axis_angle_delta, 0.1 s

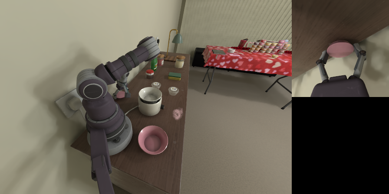R 96 228 23, -12 38 -92, -95 -30 0, 67. Camera 36 -263 396, 32 70 -64, 91 -42 0

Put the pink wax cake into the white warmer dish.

position: 0.0 0.0 1.5; gripper: 5.7
